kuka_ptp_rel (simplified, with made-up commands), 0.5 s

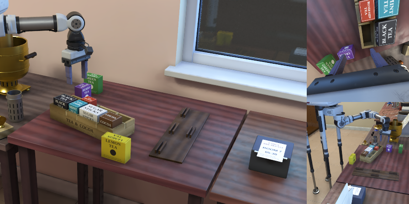R joints -54 98 87 98 81 91 49, 758 40 128, 0 -1 -100, -100 6 0, 73. Torso joints 564. Base. Camera -468 -976 750, 80 44 -41, 50 -86 5

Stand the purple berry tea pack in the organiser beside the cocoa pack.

PTP_REL {A1 4.75, A2 -1.37, A3 2.04, A4 -10.97, A5 1.50, A6 -0.60, A7 5.01}
